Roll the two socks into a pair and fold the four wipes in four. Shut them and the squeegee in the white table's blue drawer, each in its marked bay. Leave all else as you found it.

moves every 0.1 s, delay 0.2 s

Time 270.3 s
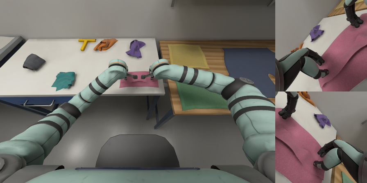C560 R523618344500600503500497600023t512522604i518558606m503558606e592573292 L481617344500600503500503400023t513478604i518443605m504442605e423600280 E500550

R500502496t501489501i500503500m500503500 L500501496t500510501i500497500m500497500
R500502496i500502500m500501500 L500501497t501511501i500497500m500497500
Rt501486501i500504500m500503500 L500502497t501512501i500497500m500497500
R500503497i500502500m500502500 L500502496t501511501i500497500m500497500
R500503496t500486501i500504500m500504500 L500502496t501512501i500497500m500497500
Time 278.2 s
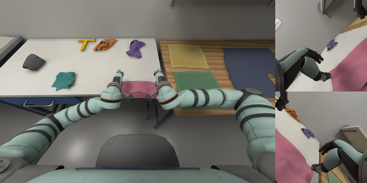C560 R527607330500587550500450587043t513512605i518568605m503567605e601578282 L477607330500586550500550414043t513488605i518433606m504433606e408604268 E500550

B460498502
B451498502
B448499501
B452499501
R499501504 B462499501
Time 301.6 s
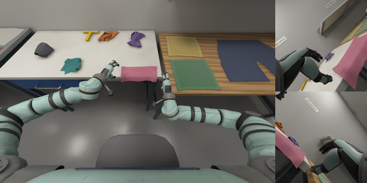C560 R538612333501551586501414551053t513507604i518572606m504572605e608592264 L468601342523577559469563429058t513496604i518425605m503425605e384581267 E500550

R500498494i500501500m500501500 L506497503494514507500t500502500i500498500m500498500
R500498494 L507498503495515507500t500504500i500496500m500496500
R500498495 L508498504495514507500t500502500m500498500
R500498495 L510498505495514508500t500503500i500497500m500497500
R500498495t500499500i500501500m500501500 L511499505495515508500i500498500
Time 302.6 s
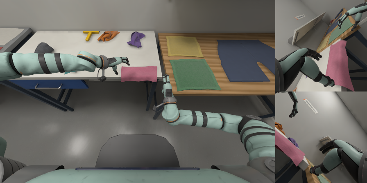C560 R538611328501550587501413550057t512504604i518574606m503574605e609593261 L479601346524594525421534449076t512505604i518417605m503417605e390543287 E500550

R501498496 L513500511497512508500i500499500
R501499496 L514500510497512509500t500502500i500499500m500498500
R500499497t500499500i500501500m500501500 L517504509496514509500t500501500e565490510
R499498498 L519507509495514508500t500502500i500498500m500498500e552508510
R498498498e501501501 L520509510495514508500e542518509
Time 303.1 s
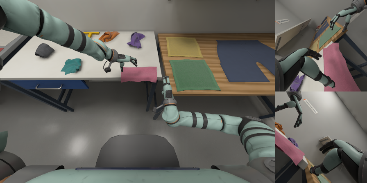C560 R538612327501550587501413550058t512504604i518574606m503574605e608594260 L488603352516598514407519470081t512508604i518414605m503414605e426512299 E500550

R499498498e500497502 L522510510496514508500t501502499i500498499m500497500e536526509
L523512509496514508500e531535509
R500498498 L519510508497512506500i500497499
L512507506498508504500
L506504502499504502500
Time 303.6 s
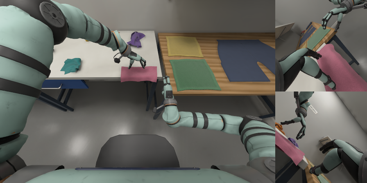C560 R538611326501550587501413550059t512504605i518575606m503575605e609593260 L500609357503600502400503495081t513510603i518415605m503411605e449522303 E500550

hold
L499498499
hold
hold
hold
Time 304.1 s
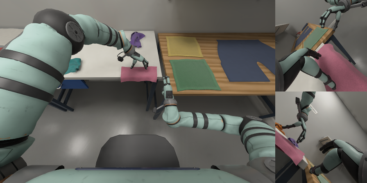C560 R538611326501550587501413550059t512504605i518575606m503575605e609593260 L502611358500600500400500501081t513510603i518412605m503411605e455529304 E500550

R499499499
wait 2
L499499497503500500500e493499501
L499499496508500499500
L499500495512500498500
L499502494514500499500
L500503493515500499500
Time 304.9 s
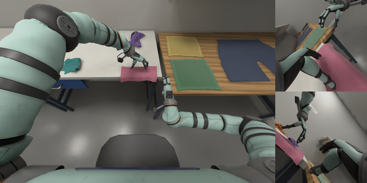C560 R538611325501550587501413550059t512504605i518575606m503575605e609593260 L502611358500600506400500501081t513510603i518412605m503411605e452526304 E500550

L500504494515500498500
L499506495515499498500
L498507496514499499500
L499509498509500500500
R499498499 L499511501503499500500
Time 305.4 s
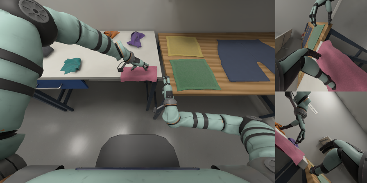C560 R538611325501550587501413550059t512504605i518575606m503575605e609593260 L503614356503594533400503501081t513510603i518412605m503411605e440524304 E500550

L499507508501495499500
L499502516500490500500
L498499520500487500500
L498499521501485500500
L498499517500484500500
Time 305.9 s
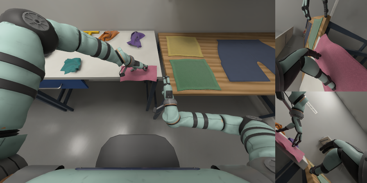C560 R538611325501550587501413550059t512504605i518575606m503575605e609593260 L502618360500591540400503493081t513511603i518412605m503411605e439529305 E500550

L499499512500484500500i500499500
L499499509501485500500
L499499508501485500500i500499500
L499499507500484500500
L499499506500484500500t501498500
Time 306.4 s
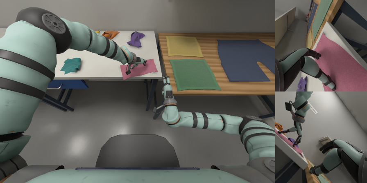C560 R538611326501550587501413550059t512504605i518575606m503575605e609593260 L501618369488591539407503464081t513511603i518411604m503411605e447529305 E500550

L499499505501485500500t501499500
L499499503501485500500t501500499e511504499
L498499501501485500500t500502499
L498499500500485500500t500503498e508506500
L498499500500484500500
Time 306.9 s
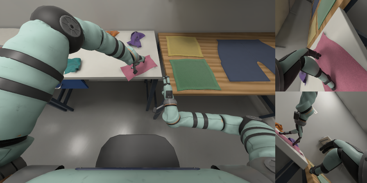C560 R538611325501550587501413550059t512504605i518575606m503575605e609593260 L501618372477591534421503439081t513511602i518411604m503411605e455528303 E500550

L498498499500484500500t500500502e504507500
L499498498500485500500i500499500e500509501
L498499498500485500500t500498502e501512502
L498499497500485500500e500512501
L498499497501485500500t501498501e502513501
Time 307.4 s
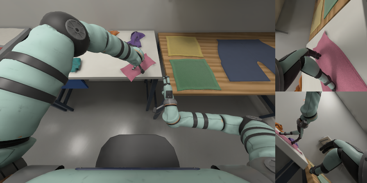C560 R538611325501550587501413550059t512504605i518575606m503575605e609593260 L500618372469591526443503418081t512512602i518411604m503411605e458530303 E500550

L498499498501485500500e503515501
L498499498500485500500t502499501e504516501
L498499497500485500500t503499500e505516500
L498499497501485500500e506516499
L498499497501484500500t503500500i500501500e508518499
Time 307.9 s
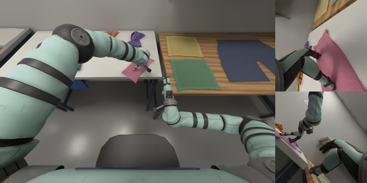C560 R538611325501550587501413550059t512504605i518575606m503575605e609593260 L499618371462591515469503405081t511510603i518410604m503411605e459537304 E500550

L498499496500485500500
L499499496500489500500
L499499497501492500500t503500500
hold
hold
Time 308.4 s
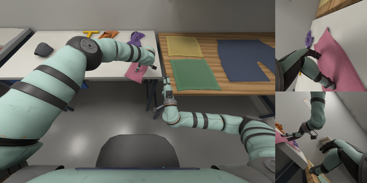C560 R538611325501550587501413550059t512504605i518575606m503575605e609593260 L499618369459591504495503400081t512510603i518411604m503411605e463543303 E500550

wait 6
Lt503499500
Lt503498500
hold
Lt503498500
Lt502498500
Lt502497500
hold
hold
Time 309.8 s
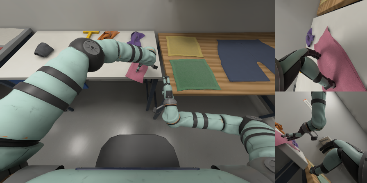C560 R538611326501550587501413550059t512504605i518575606m503575605e609593260 L499618369459591503499503400081t514508603i518411604m503411605e463543303 E500550

hold
hold
hold
hold
hold
hold
hold
Lt501499500
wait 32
L498499499500498499500
L498499499500495498500
L498499498501494497500
L498499497500493496500
L498499497500491495500
L498499496501491496500
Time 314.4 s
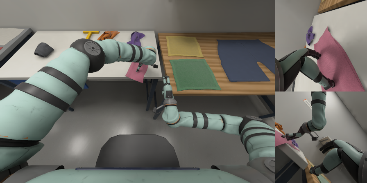C560 R538611325501550587501413550059t512504605i518575606m503575605e609593260 L498618369462592501505503400081t513506602i518411604m503411605e464544303 E500550

L498499495501491496500
L498499494501491497500
L497499494501491497500
L497499493501491497500
L497499494501493498500t502500500
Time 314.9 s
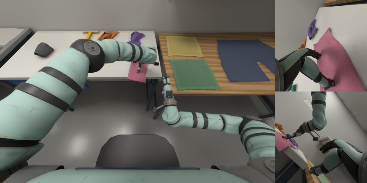C560 R538611325501550587501413550059t512504605i518575606m503575605e609593260 L498618367469595495522502403081t513506602i518411604m503411605e464544303 E500550

L498499496501495499500
Lt502500500i500502500
L499499498i500501501
Lt503500500
hold
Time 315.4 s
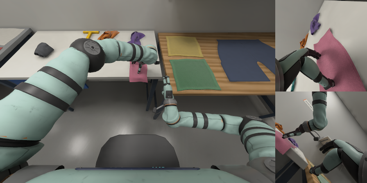C560 R538611325501550587501413550059t512504605i518575606m503575605e609593260 L497618365473596492533502406081t513506602i518411604m503411605e464543303 E500550

hold
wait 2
Li500500499
Lt501500500
hold
hold
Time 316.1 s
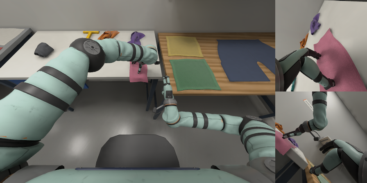C560 R538611326501550587501413550059t512504605i518575606m503575605e609593260 L498618365473596493533502406081t514506602i518412605m503411605e464543303 E500550

Li501498499
L498500499500500499500i501497499
hold
L499499499500500500500i501497499
Li501497499
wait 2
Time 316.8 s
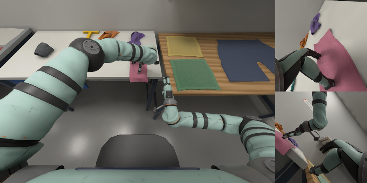C560 R538611326501550587501413550059t512504605i518575606m503575605e609593260 L498618365473596493534502406081t514506602i518411604m503411605e464543303 E500550

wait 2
Lt501500500i499501500
Lt500500501
Lt500500501i499501501
Lt500499500
hold
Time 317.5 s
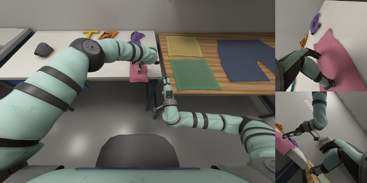C560 R538611325501550587501413550059t512504605i518575606m503575605e609593260 L497618365473596492533502406081t514507602i518410604m503411605e464543303 E500550

hold
hold
Li501499500
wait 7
Lt501500500
Li500501500
hold
hold
hold
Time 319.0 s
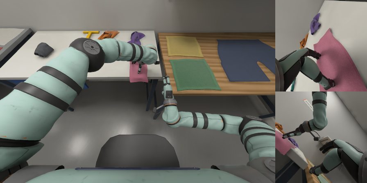C560 R538611325501550587501413550059t512504605i518575606m503575605e609593260 L497618365473596493533502406081t514507602i518411604m503411605e464543303 E500550

hold
R499499499500499500500 L498490498503502499500
R498499499500498501500 L496481496505504497500t500495502i500504502m500504500
R497498498500497501500 L495479494508506496500t499502502i500501501m500501500
R497498498500497502500 L494481491511507495500t499501502i500503501m500503500e482470501
R497499499500497502500 L492486488512508495500t499503500i500501500m500501500
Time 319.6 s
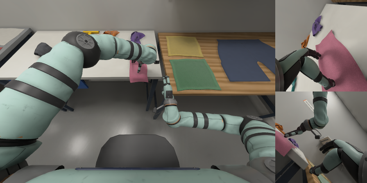C560 R537611325499550587501413550059t512504605i518575606m503575605e609593260 L497614364475597497530505405081t514506603i518412604m503411605e460538303 E500550

R495499499500496502500t500499500i500501500m500501500 L491490486512507495500t500499501i500502501m500502500
R494499499500496502500 L491492483513507495500t500495501i500499500m501500500
R494499499500496502500 L491494481513507495500t500488502i500502500m500502500
R493500499500496502500 L490495479513507495500t500497500i500502500m500503500e482497501
R492500499500496502500 L490495478513507495500t500493501i500503501m500504500e478503502
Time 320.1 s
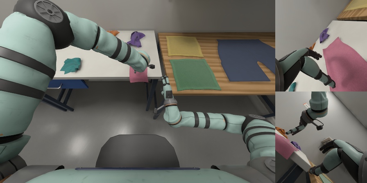C560 R535611325491550586500413550060t512503605i518576606m503576605e610591261 L493608359486596523518525405079t513507604i518416606m503414605e450524303 E500550

R491500499500496502500 L490497478513507495500t500505498i500499499m500502500e476510503
R491500499500497502500 L491498478513506495500t499500500i500501500m500501500e475518504
R490501499500497502500 L492499478513507495500t500487501i500510501m500505500e470528505
R490501500500496502500t500499500m500501500 L492499479513507495500t500498500i500498499e462540503
R491500500500496502500 L493500481513507495500t500501499i500500498m500505500e461547499
